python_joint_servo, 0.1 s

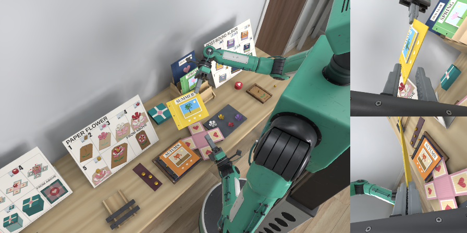R joints 26 28 -31 83 -83 85 -13, 545 -118 1065, -23 85 -48, 45 -34 -82, 1. L joints -4 20 -65 81 51 66 65, 374 23 964, 88 -32 35, 21 -40 -89, 26. Torso joints 911. Base. Camera 112 671 2068, 34 -48 -81, -80 -60 1
right.servo_j([0.462, 0.488, -0.539, 1.445, -1.449, 1.483, -0.233])
right.gripper.move(0.001)
left.servo_j([-0.070, 0.352, -1.143, 1.410, 0.897, 1.148, 1.138])
left.gripper.move(0.026)
torso.move(0.911)
base.move(0.000, 0.000, 0.000)

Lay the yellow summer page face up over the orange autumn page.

right.servo_j([0.448, 0.419, -0.547, 1.407, -1.450, 1.458, -0.133])
right.gripper.move(0.000)
left.servo_j([-0.051, 0.338, -1.160, 1.384, 0.840, 1.162, 1.096])
